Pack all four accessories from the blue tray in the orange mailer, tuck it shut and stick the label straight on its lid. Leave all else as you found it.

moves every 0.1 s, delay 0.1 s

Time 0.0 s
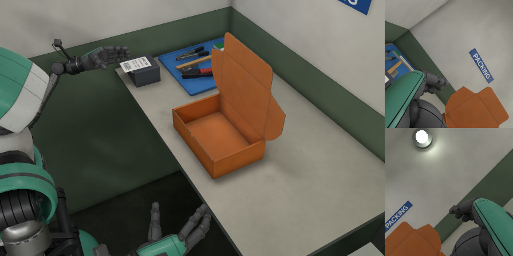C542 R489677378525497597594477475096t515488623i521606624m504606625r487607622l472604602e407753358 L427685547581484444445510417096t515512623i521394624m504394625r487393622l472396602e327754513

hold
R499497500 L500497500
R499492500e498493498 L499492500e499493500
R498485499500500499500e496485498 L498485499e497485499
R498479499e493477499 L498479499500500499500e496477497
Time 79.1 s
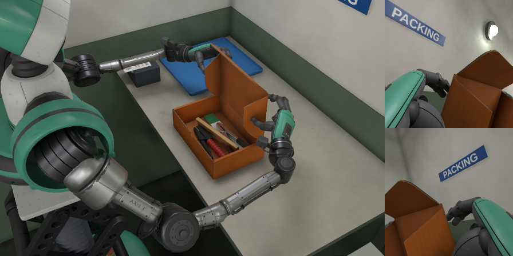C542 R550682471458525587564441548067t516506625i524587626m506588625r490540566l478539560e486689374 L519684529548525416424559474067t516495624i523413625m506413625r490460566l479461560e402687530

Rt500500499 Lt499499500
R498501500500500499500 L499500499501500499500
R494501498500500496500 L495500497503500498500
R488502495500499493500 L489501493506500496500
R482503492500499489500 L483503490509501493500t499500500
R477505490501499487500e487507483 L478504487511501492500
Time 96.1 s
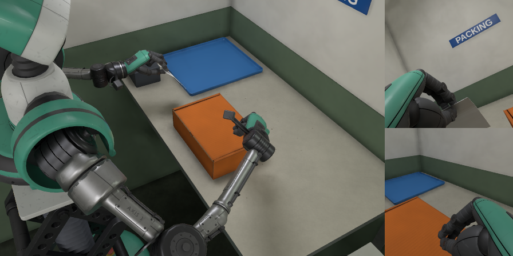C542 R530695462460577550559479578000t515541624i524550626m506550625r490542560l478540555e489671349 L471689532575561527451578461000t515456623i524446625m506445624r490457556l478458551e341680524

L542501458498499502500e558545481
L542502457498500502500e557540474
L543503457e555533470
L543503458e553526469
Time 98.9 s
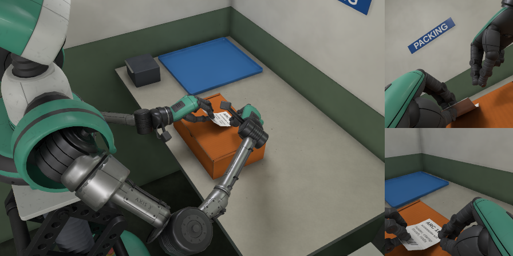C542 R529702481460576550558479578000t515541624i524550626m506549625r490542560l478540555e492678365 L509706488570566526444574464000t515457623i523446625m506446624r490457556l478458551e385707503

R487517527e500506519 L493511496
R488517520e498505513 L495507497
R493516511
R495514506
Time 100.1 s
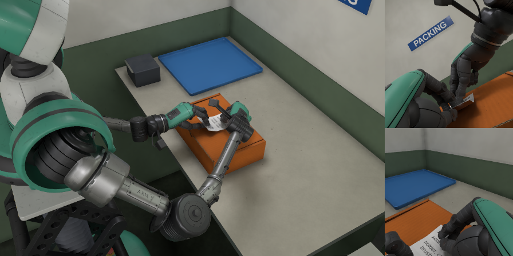C542 R523711495461577551558478578000t515541624i524550626m506548623r490542560l478540555e492682376 L506711486570566526444574464000t515457623i523447625m506446624r490457556l478458551e381707502

Rm500501502 L502495502t500501500i500499500m500499500
L503495502t500502500i500498500m500498500
Rt500502499 L504496502t500502500i500497500m500497500
L504496502t500503500i500497500m500497500
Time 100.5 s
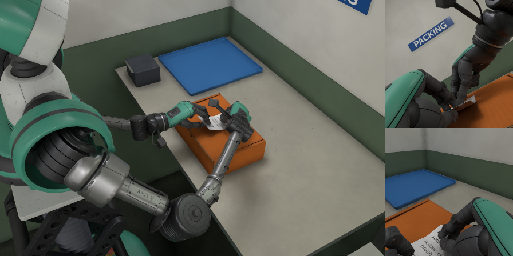C542 R523711495461577551558478578000t515541624i524550626m506549623r490542560l478540555e492682376 L506710486570566526444574464000t515459624i524446625m506445624r490457556l478458551e382707502

L503497502t500510500i500492500m500492500r500501502l500501501
L503497502t500516500i500490500m500490501r500502506l501502505
L503498502t500516500i500491500m500492501r500501504l500501503
L502498501t500513499r500503504l501502505
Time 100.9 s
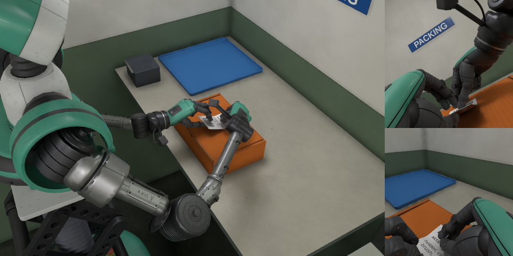C542 R523711495461577551558478578000t515541624i523550625m506548623r490542560l478540555e492682376 L508708487570566526444574464016t515468624i524438625m506437624r490458558l478459553e383707502

Lr500502504l501501504
L500499500l501501504
Lt500502500
Lt500500501r500500502
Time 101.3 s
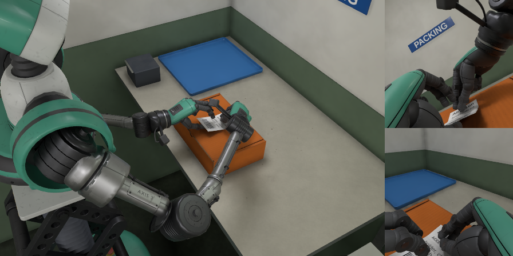C542 R523711495461577551558478578000t515540624i523550625m506548623r490542560l478540555e492682376 L508708487570566527444574464031t515479623i524433625m506433625r490461563l479461558e383707502

Lt500498501l500500501
Lt500495501r500499501
Lt500495500r500499501
L502502501t500496500
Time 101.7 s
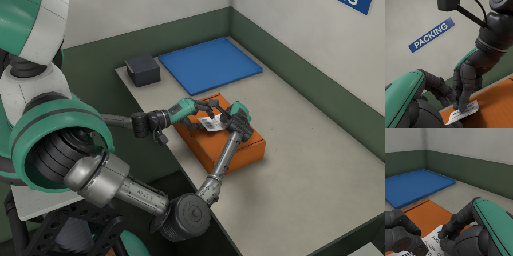C542 R523711495461577551558478578000t515540624i523550625m506549623r490542560l478540555e492682376 L508708487570566526444574464031t515479624i524433625m506433625r490461565l479461559e383707502

hold
L502501501
L502500501
hold
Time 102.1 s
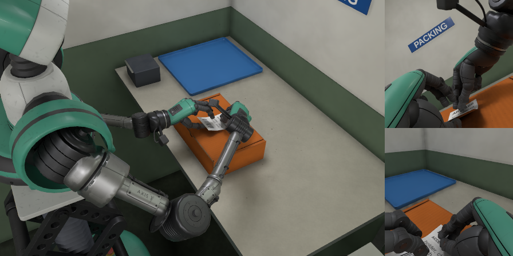C542 R523711495461577551558478578000t515540624i523550625m506548623r490542560l478540555e492682376 L508708487570566526444574464026t515474624i524433625m506433625r490460566l478461560e383707502

hold
L498500500
L494500499
L488500498
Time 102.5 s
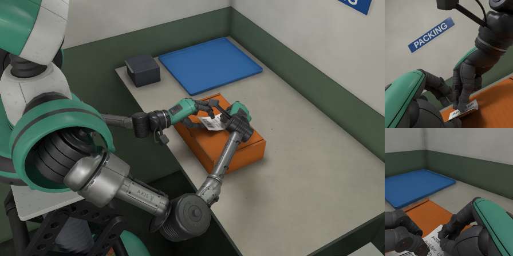C542 R523711495461577551558478578000t515540624i523550625m506548623r490542560l478540555e492682376 L508708487570566526444574464026t515474624i524433625m506433625r490460566l478461560e383707502

L483499499500500501500
L481498503499500502500
R499510499 L481498510498500504500
R499503499 L485498521497500506500
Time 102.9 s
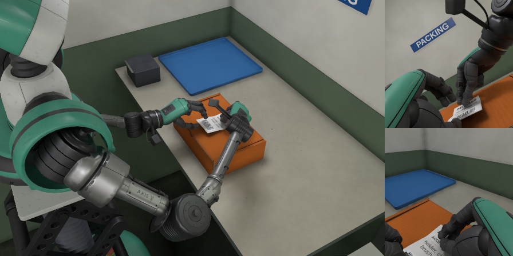C542 R523711495461577551558478578000t515540624i523550625m506549623r490542560l478540555e492682376 L501707486570567526443574463026t515474624i524433625m506433625r490460566l478461560e378706504

R498495498 L490497530497500507500
R494489496t500503499 L494498536496500508500
R490486494 L495499536496500508500
R485492491 L495502531496500507500
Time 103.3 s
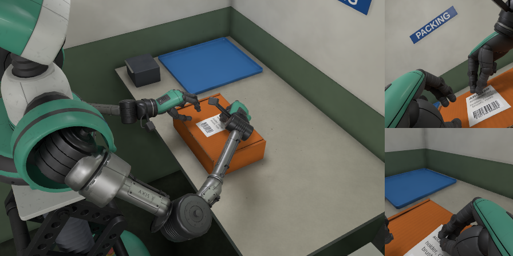C542 R522709494461577550558479579000t515541624i523550625m506549625r490542560l478540555e492681374 L496707497563574523437566460026t515474624i524433625m506433625r490460566l478461560e373703511

R482500490 L496506524497500506500
R486508492 L498511516
R492513496m500499499 L500514509
R498515499 L500513503500500501500
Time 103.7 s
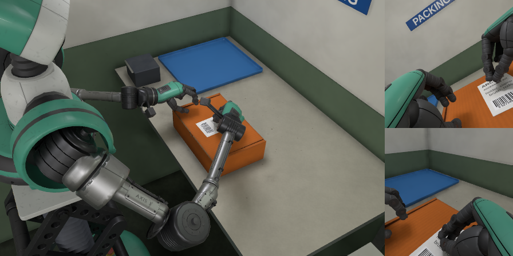C542 R516708491461577550558479578000t515541624i523550625m506549625r490542560l478540555e491681369 L494708506558580519432560458026t515474624i524433625m506433625r490460566l478461560e371699519

R499514499 L500508500
R496510497t500504499 L500506500
R491509495
R482509494 Lt499505501
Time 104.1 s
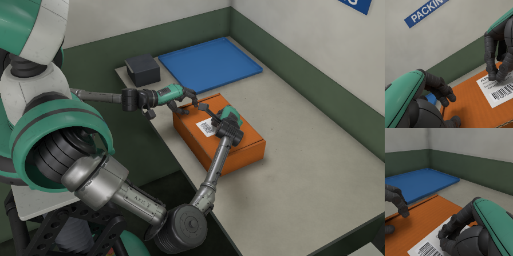C542 R515711490461577551558478578000t515541623i523550625m506550624r490542560l478540555e490683368 L494712508557580519431559458022t516470623i524433625m506433625r490460566l478461560e370698519

R476508493499500501500 Lt498506502
R475508498 Lt498507502
R479507505i500497499m500496500 Lt498509502
R491507514i500498499m500497500 Lt498510502
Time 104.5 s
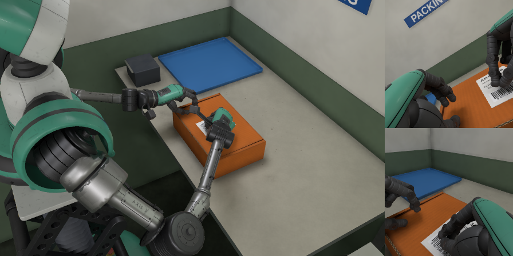C542 R509711488462577551559477578000t515542623i524550626m507552625r490542560l478540555e488683364 L494712508557580519431559458021t516469623i524433625m506433625r490460566l478461560e370698519

R504506519 Lt498511502
R517506520e509498523
R526505519t500504499m500505504 Lt498512502
R530504517 Lt498513502
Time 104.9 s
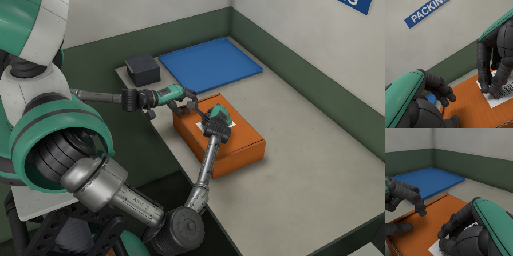C542 R508711493461577551559479578000t516539624i524549625m505541619r490542560l478540555e489684370 L494712508557580519431559458021t515469624i524433625m506433625r490460566l478461560e370699519

R530505514 Lt498514502
R528505505 Lt498515502
R526505495 Lt497516501
R521506483
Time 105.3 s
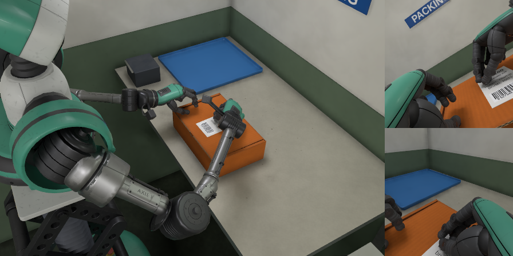C542 R518711499460577550558479578000t516540624i524550625m505543620r490542560l478540555e492682378 L494712508557580519432559458022t516470624i524433625m506433625r490460566l478461560e370699519

R514507475 Lt496517501
R501507473m500503502
R489508475 Lt496516502
R479509479 Lt496517502
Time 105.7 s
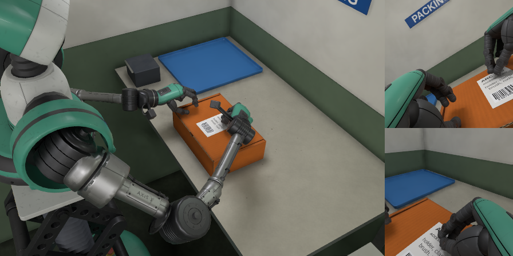C542 R523711492461576551559478578000t515541624i524550625m506553626r490542560l478540555e491682372 L494712508557580519432559458024t516472623i524433625m506433625r490460566l478461560e370699519

R473509481
R472509482m499488495
R472509484t500503499
R478508488
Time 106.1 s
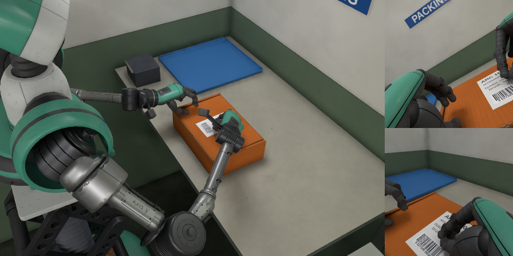C542 R515711484462577552559477577000t515541624i524550625m506556627r490542560l478540555e488682362 L494711508557580519432559458025t515473624i524433625m506433625r490460566l478461560e370699519

R483508492t501503499i499497499m499492497 Lt497517502
R491507496i499498499m499494498
hold
hold
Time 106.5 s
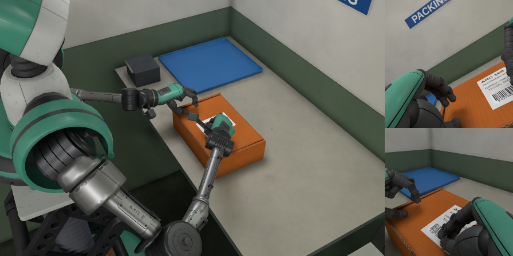C542 R509711481462577552559477578000t515542623i524550625m506553625r490542560l478540555e486681357 L494711508557580519432559458025t515473624i524433625m506433625r490460566l478461560e370699519

hold
Lt497518502e498505491
Le496509484
Rm500495499 Le495511478
R498504499t501499500i500501500m500498499r500499501 L501503500t497524500i500494500m500494500e496509482
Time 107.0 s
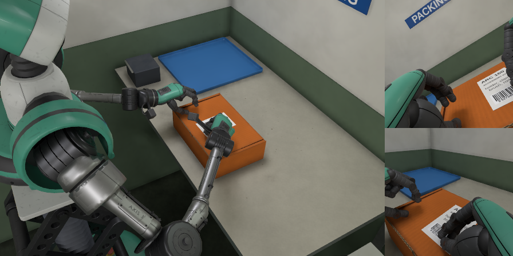C542 R508711481462577551559477578000t515542623i524550625m506553625r490542560l478540555e486682357 L494711508557580519432559458025t515473625i524433625m506433625r490460566l478461560e369700516

R499497499t501488502i501511502m500509501r500499503l500500502 L501497500t497532498i500488500m500488500
R499489500t501477501i501520501m500517500r500498504l500500503 L500490500t497534497
R500480501t500475500i500522500m500521500l500500502e506491499 L499484500t498530496
R500480497i499515499m500519500r500500502l500500502 L498482501t499521497
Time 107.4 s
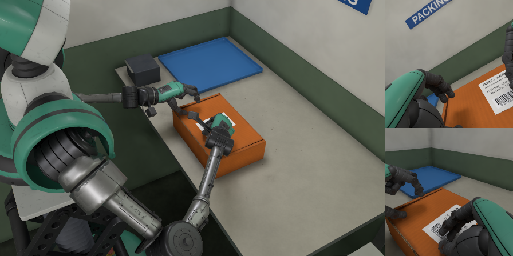C542 R508710480461577550559479578014t516532625i525560627m507561626r490540563l478540557e487681357 L495709508557580519431559457051t514489625i524423625m506423625r490460566l478461560e369702513

R499486490i499512499r500500502 L497480504t500506499
R498491479m500505500 L495478508t502486502
R497490468r500500501l501499501 L493470513t502479502
R497487458 L492469514t502482501e501492513
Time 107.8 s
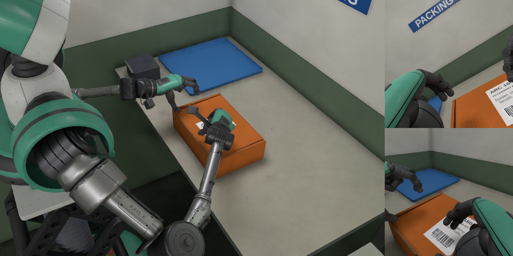C542 R508704477461577550559479578049t515515624i524578625m507579626r490540565l478540558e488677352 L493701510557580519431559458068t513504623i524421625m506421625r490460566l478461560e370700516

R496484452 L493474511500499500500e500498503
R496483449 L495485506501499500500e500503495
R495483448 L498493502t500498500
R496484450
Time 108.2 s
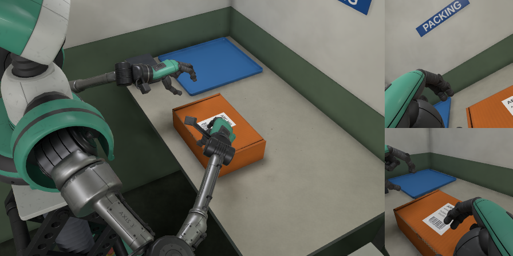C542 R506698459461577550559479578050t515514624i524579625m507579626r490540566l479539559e483665336 L491691514557580520432559457051t515487624i524421625m506421625r490460566l478461560e370699518

R496484453
R497486462
R498490473
R499494484
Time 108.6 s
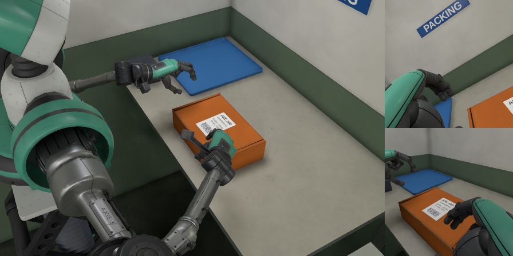C542 R505692440461577550559479578050t515514624i524579625m507579626r490540566l479539559e476641323 L491691514557580520432559457050t515486624i524421625m506421625r490460566l478461560e370699518

hold
hold
hold
hold
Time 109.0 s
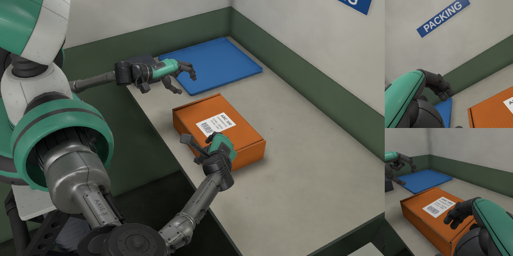C542 R504690436461577550558479578050t515514624i524579625m507579626r490540566l479539559e474633322 L491691514557580520432559457050t515486624i524421625m506421625r490460566l478461560e370699518

hold
hold
hold
hold
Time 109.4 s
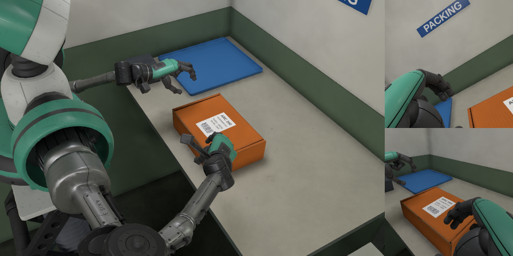C542 R504690436461577550558479579050t515514624i524579625m507579626r490540566l479539559e474634322 L491691514557580520432559457050t515486624i524421625m506421625r490460566l478461560e370699518

hold
hold
hold
hold
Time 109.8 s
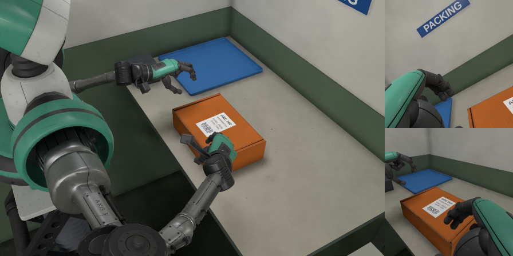C542 R504691436461577550558479579050t515514624i524579625m507579626r490540566l479539559e474634322 L491691514557580520432559457050t515486624i524421625m506421625r490460566l478461560e370699518

done
